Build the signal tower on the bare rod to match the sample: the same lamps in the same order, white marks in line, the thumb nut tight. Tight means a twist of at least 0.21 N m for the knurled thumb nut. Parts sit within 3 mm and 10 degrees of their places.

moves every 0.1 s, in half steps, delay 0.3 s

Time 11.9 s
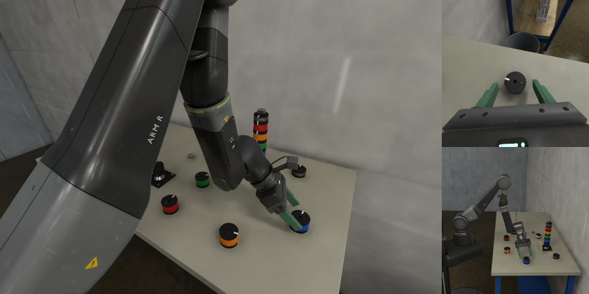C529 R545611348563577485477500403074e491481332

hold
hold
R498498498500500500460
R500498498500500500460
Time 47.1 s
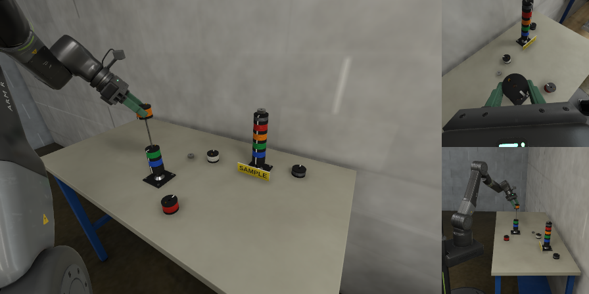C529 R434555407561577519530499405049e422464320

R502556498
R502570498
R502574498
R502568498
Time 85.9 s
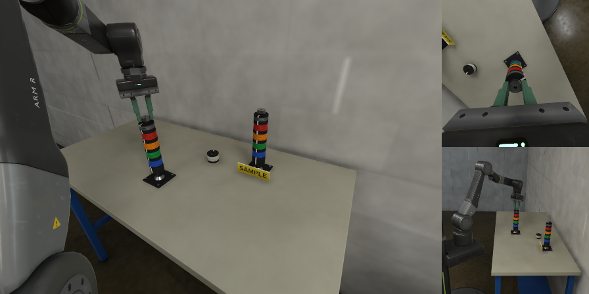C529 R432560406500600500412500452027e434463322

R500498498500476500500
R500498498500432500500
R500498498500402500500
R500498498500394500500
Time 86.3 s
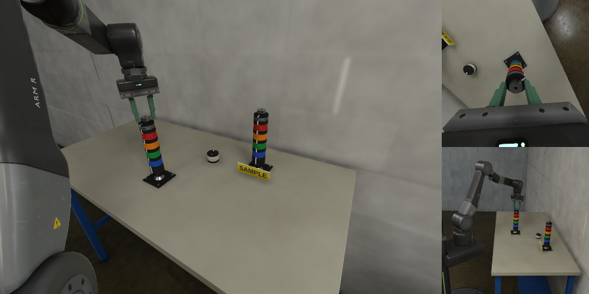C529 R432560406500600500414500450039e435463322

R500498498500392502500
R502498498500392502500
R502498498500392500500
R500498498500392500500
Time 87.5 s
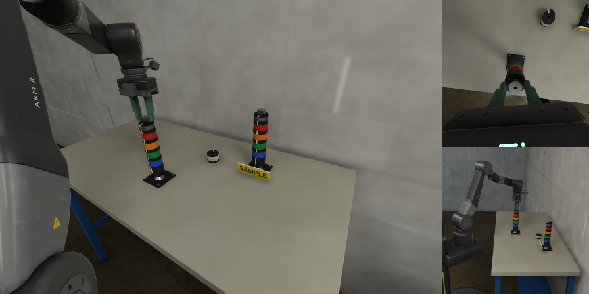C529 R432560406500600500597500476039e434463322

R500498498500392500500
R500498498500392500500
R502498498500392500500
R500498498500392500500
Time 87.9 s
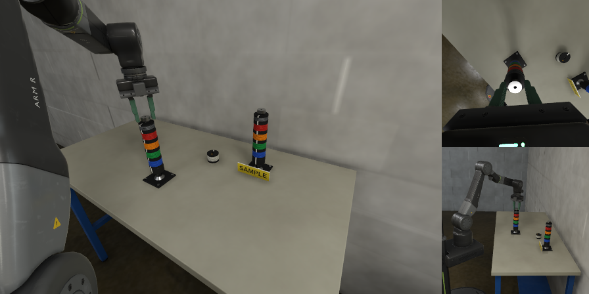C529 R432560406500600500584500555039e435463322

R500500498500392500500
R500500498500392500500
R502498498500392500500
R502498498500392500500
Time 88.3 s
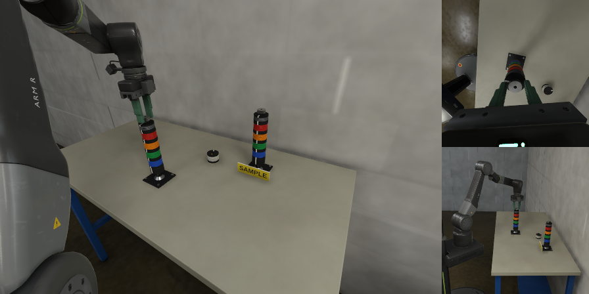C529 R432560406500600500517500599039e435463322

R500498498500392500500
R500498498500392500500
R500498498500394502500
R502498498500394502500
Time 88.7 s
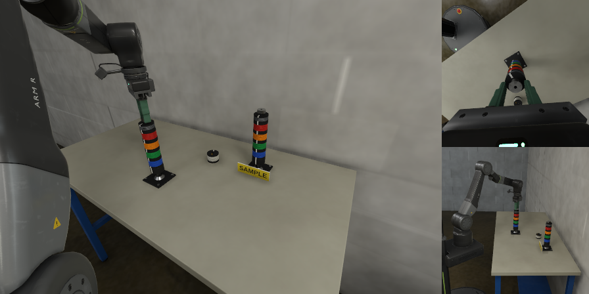C529 R432560406500600500439501579039e435463322

R502498498502416500500
R500498498502460500500
R500498498500490500500
hold
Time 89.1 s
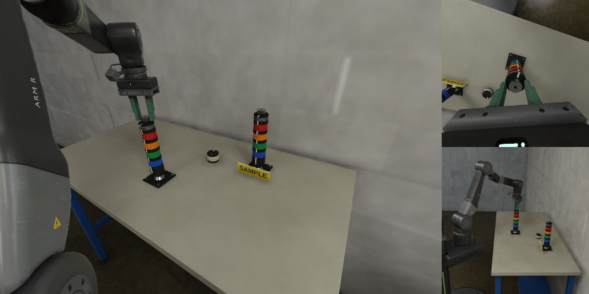C529 R432560406500600499402500520039e435463322

hold
R499500496500502500462
hold
R500498498
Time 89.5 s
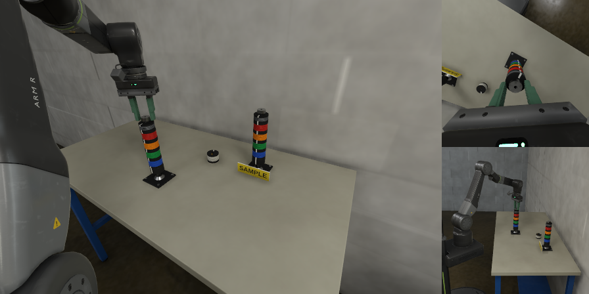C529 R432560406500600500400500502039e435463322

hold
hold
hold
R502498498500524500500
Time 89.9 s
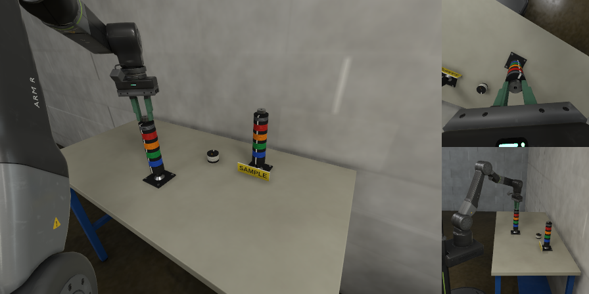C529 R432560406500600500400500503027e434463322

R502498498500568500500
R500498498500598500500
R500498498500606500500
R502498498500608500500
R502498498500608500500
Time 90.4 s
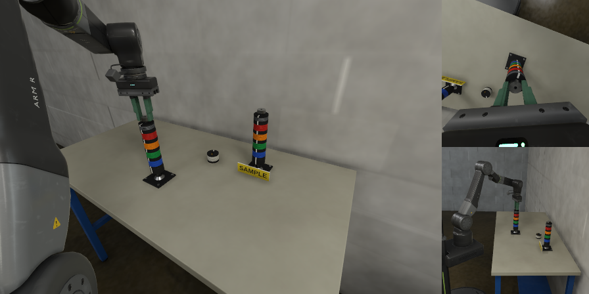C529 R432560406500600500401500517027e435463322

R502498498500608500500
R502498498500608500500
R502498498500608500500
R502498498500608500500
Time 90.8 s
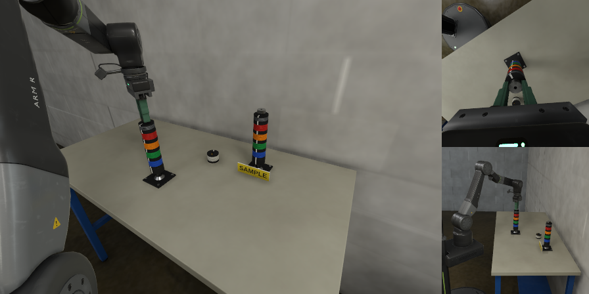C529 R432560406500600500453500588027e435463322

R502498498500608500500
R502498498500608500500
R502498498500608500500
R501498496500608500500
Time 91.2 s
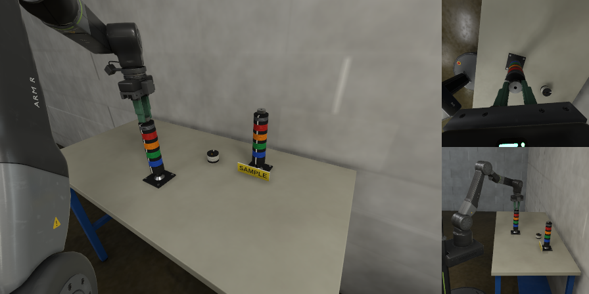C529 R432560406500600500533500595027e435463322

R501498496500608500500
R501498496500608500500
R501498496500608500500
R501498496500608500500
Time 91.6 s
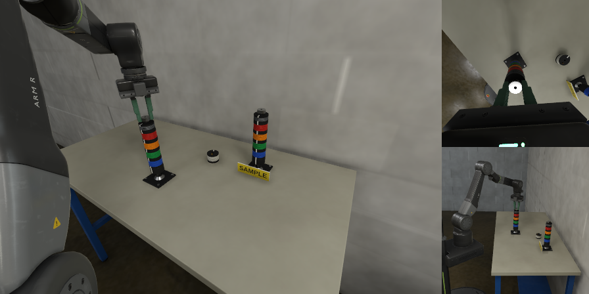C529 R432560407500600500587500550027e435463322

R499498496500608500500
R499498496500608500500
R499498496500608500500
R499498496500608500500
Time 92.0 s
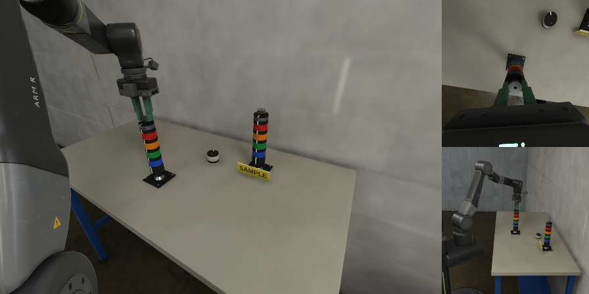C529 R432560407500600500592500460027e435463322

R499498496500608500500
R499498496500608500500
R500498498500608500500
R500498498500608500500
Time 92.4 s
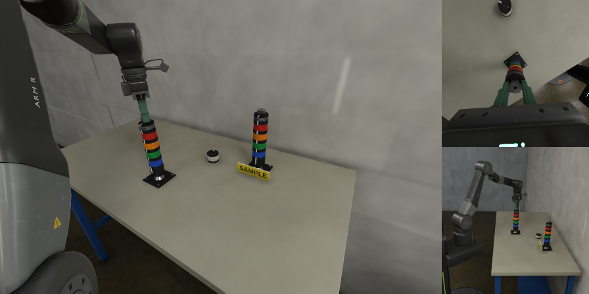C529 R432560406500600500533500406027e434463322

R500498498500608500500
R500500498500608500500
R500500498500584500500
R500498498500540500500
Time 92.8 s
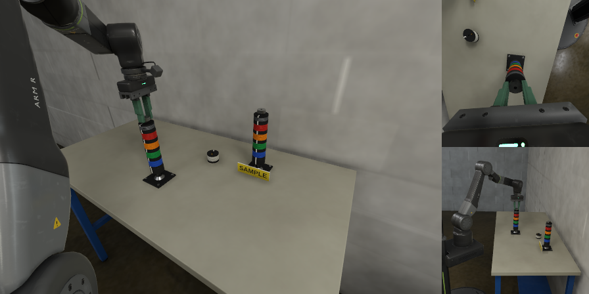C529 R432560406500600500454500411027e435463322

hold
hold
R500498498502500500512
hold
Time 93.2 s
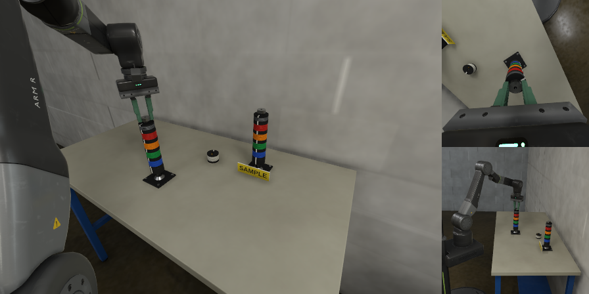C529 R432560406500600499412500452027e435463322

hold
hold
hold
hold
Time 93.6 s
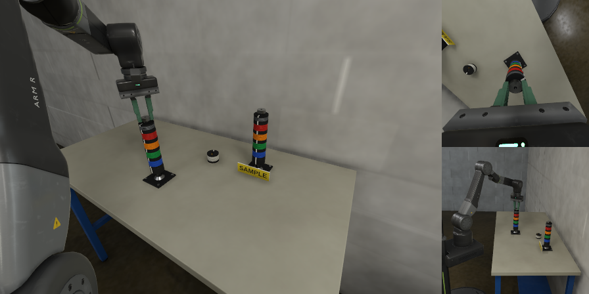C529 R432560406500600500412500452027e435463322

R500500498500492500500
R500500498500454500500
R502500498500414500500
R502498498500396500500
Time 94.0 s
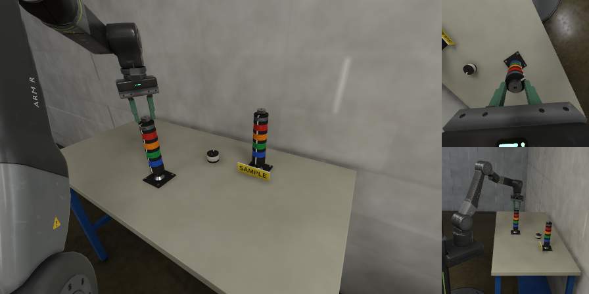C529 R432560406500600500413500451039e435463322

R500498498500392500500
R500498498500392500500
R500500498500392500500
R502500498500392500500
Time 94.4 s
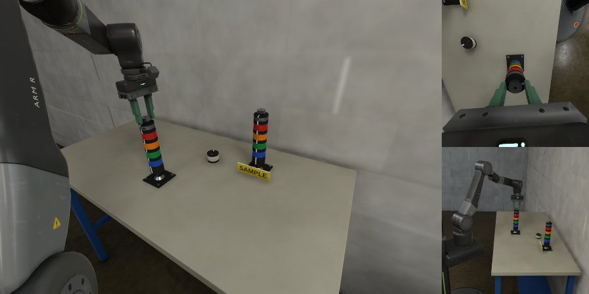C529 R432560406500600500450500414039e435463322

R502498498500392500500
R502498498500392500500
R500498498500392500500
R500500498500392500500
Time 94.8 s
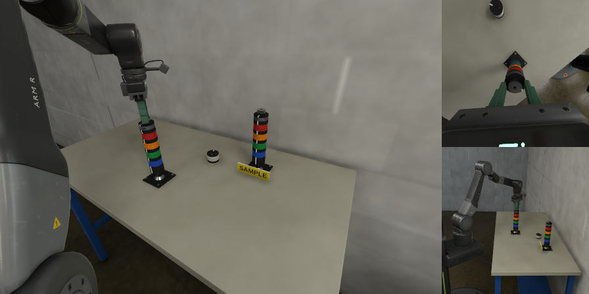C529 R432560406500600500539500408039e434463322

R500500498500392500500
R500498498500392500500
R500498498500392500500
R502498498500392500500
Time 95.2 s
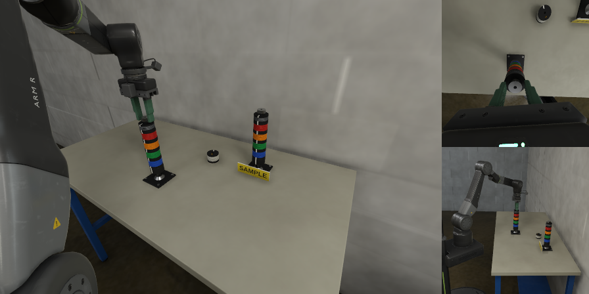C529 R432560406500600500594500466039e435463322

R502500498500392500500
R500500498500392500500
R500498498500392500500
R500498498502392500500
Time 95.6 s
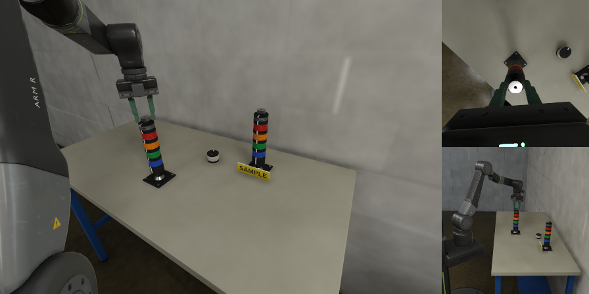C529 R432560406500600500589500546039e435463322

R502498498502394500500
R500498498500394500500
R500500498500392500500
R500500498500392500500
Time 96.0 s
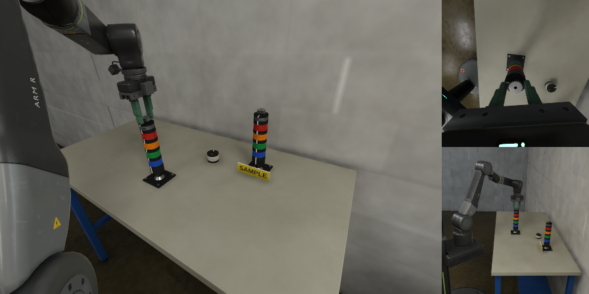C529 R432560406500600500536500593039e435463322

R502498498500392500500
R502498498500392500500
R500498498502392500500
R500498498502392500500
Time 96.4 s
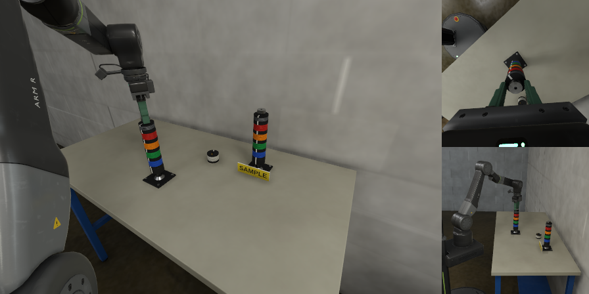C529 R432561406500600500457500590039e435463322

R500498498500400500500
R502500498500438500500
R502500498500478500500
hold
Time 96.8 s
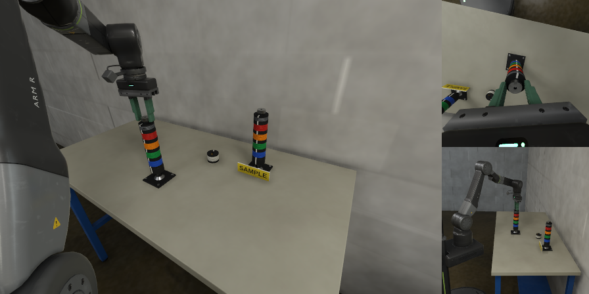C529 R432560406500600500402500520039e434463322

hold
R500498500500500500462
hold
hold
hold
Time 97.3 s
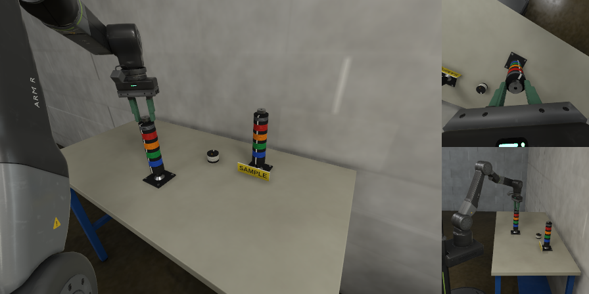C529 R432561406500600500400500502039e434463322

hold
hold
R499500496500508500500
R500500498500546500500
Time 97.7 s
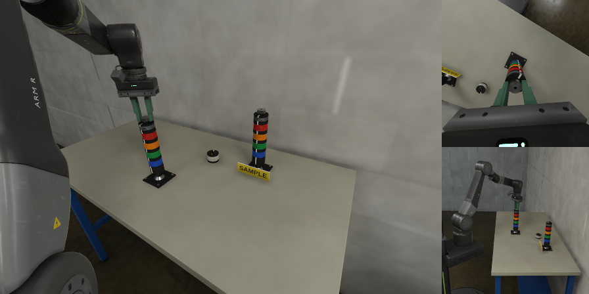C529 R432561406500600500400500502027e434463322

R500500498500586500500
R500500498500606500500
R500500498500608500500
R500500498500608500500
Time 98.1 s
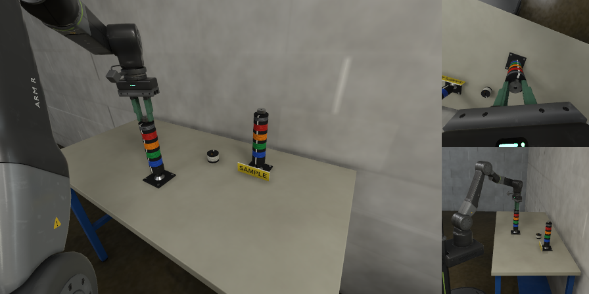C529 R432561406500600500403500526027e434463322

R500500498500608500500
R500500498502608500500
R500500500502608500500
R500500500500608500500
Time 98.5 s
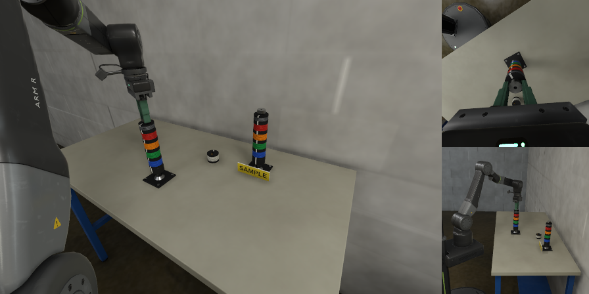C529 R432561406500600500453500588027e434463322

R500500500500608500500
R500500500500608500500
R500500500500608500500
R500500500500608500500
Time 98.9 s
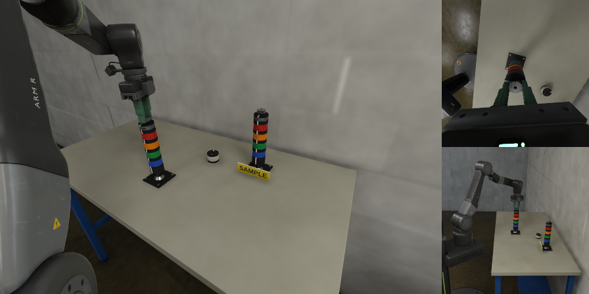C529 R432561406500600500533500595027e434463322

R500500500500608500500
R500500500502608500500
R500500500502608500500
R500500500500608500500
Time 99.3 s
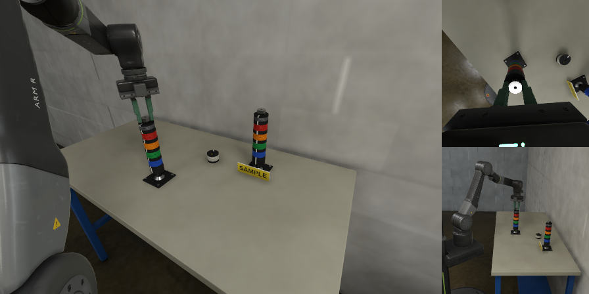C529 R432561406500600500591500540027e434463322

R500500500500608500500
R500500500500608500500
R500500500500608500500
R500500500500608500500
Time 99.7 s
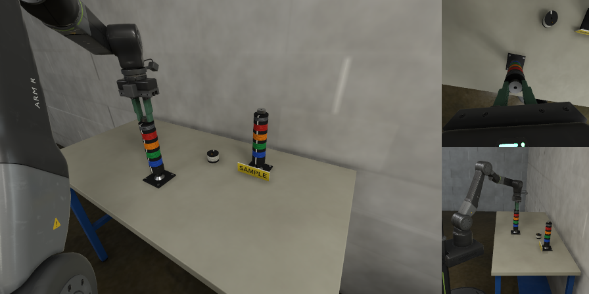C529 R432561406500600500592500461027e434463322

R500500500500608500500
R500500500500608500500
R500500500500608500500
R500500500500608500500
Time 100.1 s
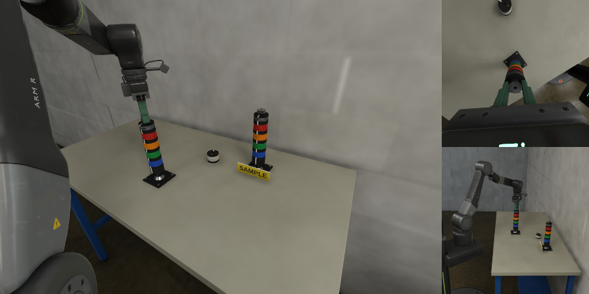C529 R432561406500600500534500406027e434463322

R500500500500608500500
R500500500500608500500
R500500498500600500500
R500500498500562500500
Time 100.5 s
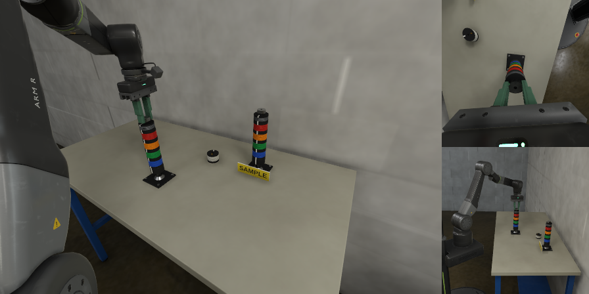C529 R432561406500600500463500407027e434463322

R500500498500522500500
hold
hold
R500500498500500500512
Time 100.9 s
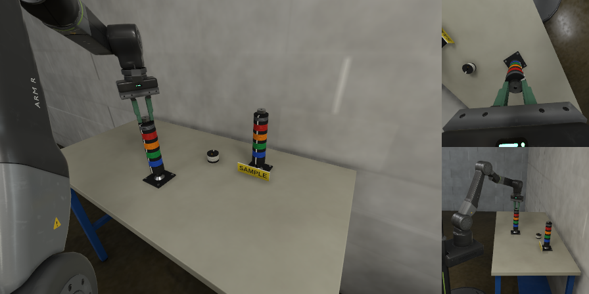C529 R432561406500600500413500451027e434463322

hold
hold
hold
R502498498500492500500
R502498498500454500500
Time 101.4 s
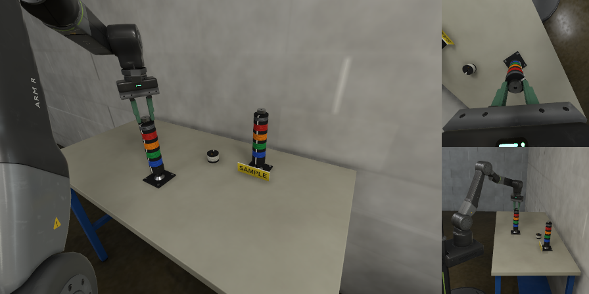C529 R432561406500600500412500452039e435463322

R502498498500414500500
R500498498500396500500
R500498498500392500500
R500498498500392500500
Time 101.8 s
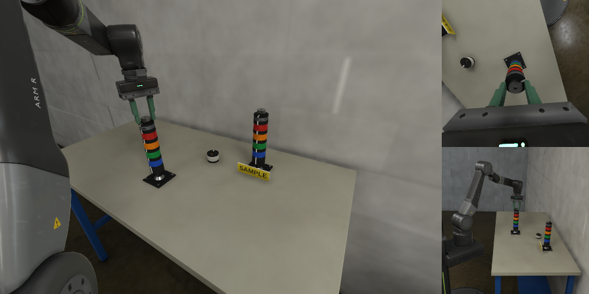C529 R432561406500600500426500432039e434463322

R502498498500392500500
R502498498500392500500
R500498498500392500500
R500498498500392500500
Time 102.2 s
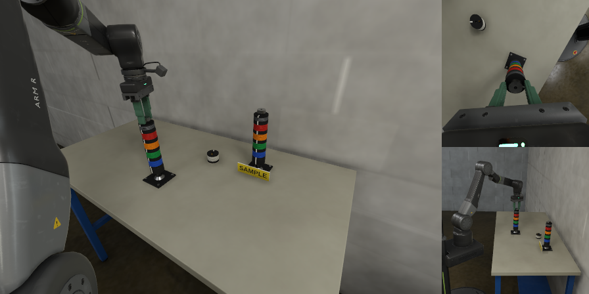C529 R432561406500600500499500400039e434463322

R500498498500392500500
R502498498500392500500
R502498498500392500500
R500500498500392500500
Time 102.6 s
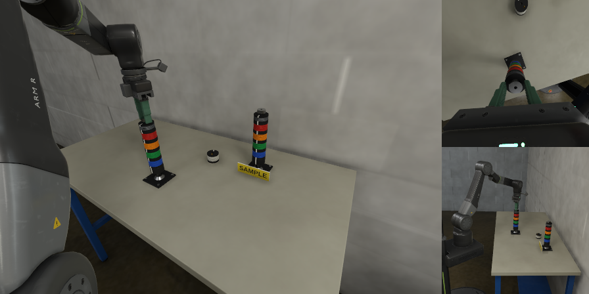C529 R432561406500600500565500424039e434463322

R500500498500392500500
R500498498500394500500
R502498498500394500500
R502498498500392500500
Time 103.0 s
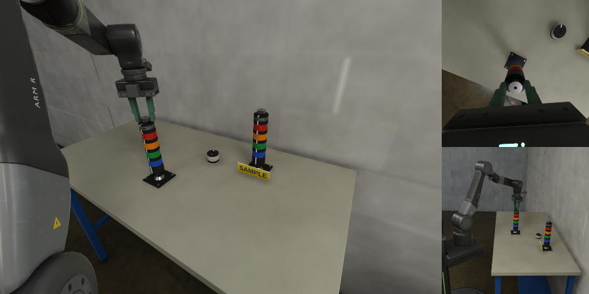C529 R432561406500600500600500496039e434463322

R500498498500392500500
R500498498500392500500
R500498498500392500500
R500498498500392500500
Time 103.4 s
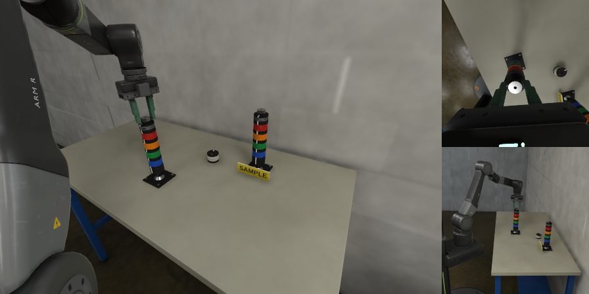C529 R432561406500600500571500570039e434463322

R500500498500392500500
R502500498500392500500
R502498498500392500500
R502498498500392500500
